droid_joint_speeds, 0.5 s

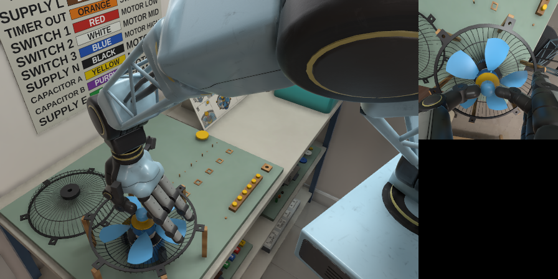R joints -90 46 -59 116 51 53 149, 460 405 164, -4 -3 -100, -84 -54 5, 26, tips 0 -27 157, 30 101 175, 0 23 159, -30 100 175. Torso joints 595. Base. Camera -1 584 763, 61 -49 -63, -61 -79 2

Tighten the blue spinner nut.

[0.00, 0.00, 0.00, 0.00, 0.00, 0.00, 0.00, 0.78, 0.000, -0.001, 0.001, 0.000, 0.029, -0.023, 0.000, 0.004, 0.000, 0.000, 0.030, -0.023, 0.000, 0.000, 0.000, 0.000]
